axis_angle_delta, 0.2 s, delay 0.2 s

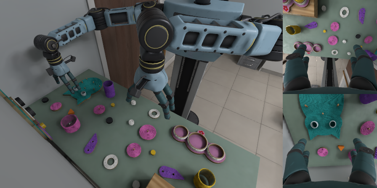R 507 -482 119, 0 3 -100, 12 99 3, 112, tips 19 -66 131, 19 66 131, -19 66 131, -19 -66 131. L 535 2 281, 0 0 -100, 0 -100 0, 112, tips 19 66 131, 19 -66 131, -19 -66 131, -19 66 131. Base. Camera 800 126 618, -60 -35 -72, -50 87 -1

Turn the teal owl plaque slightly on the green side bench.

right position: 0.6 0.0 0.0; rotation: -0.91 -0.06 0.41 1.9; thumb: 0.0 0.0 0.0; index: 0.0 0.0 0.0; middle: 0.0 0.0 0.0; ring: 0.0 0.0 0.0
left position: -0.1 -0.1 0.0
base: 0.0 0.0 0.0
